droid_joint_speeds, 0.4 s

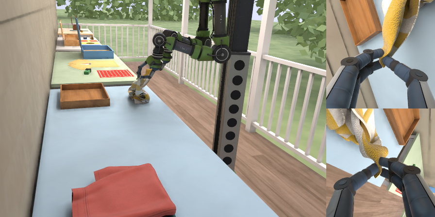R joints -45 -10 117 -5 -105 62, 403 -37 219, 67 -23 -71, 67 -22 71, 0, tips 0 -11 144, 12 3 146, -12 3 146. L joints 1 -15 121 1 -102 -16, 466 196 218, 68 -19 -71, -68 19 -70, 0, tips 0 10 144, 12 -3 146, -12 -1 145. Torso joints 797. Base. Camera 350 1804 598, -1 -94 -34, -100 0 4

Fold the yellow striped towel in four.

[0.01, 0.00, -0.01, 0.00, 0.00, -0.01, 1.00, 0.000, 0.000, 0.000, 0.000, 0.000, 0.000, 0.000, 0.000, 0.000, -0.01, 0.01, -0.01, 0.00, 0.00, 0.01, 1.00, 0.000, 0.000, 0.000, 0.000, 0.000, 0.000, 0.000, 0.000, 0.000, 0.000, -0.259, 0.163, 0.288]
